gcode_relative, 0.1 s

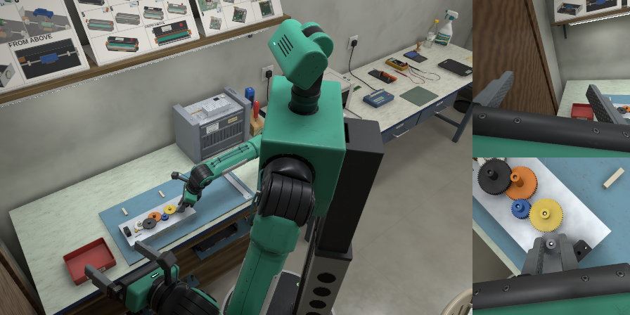R 482 -141 79, 46 9 -88, 19 -98 0, 23. L 397 466 623, 89 -45 -7, -44 -82 -38, 110. Base. Camera 101 849 1278, 11 -74 -66, -99 -17 2

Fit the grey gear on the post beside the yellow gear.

T1 G91 G1 X-0.1 Y-0.2 Z0.9 A0.0 B0.0 C0.0 S25.2
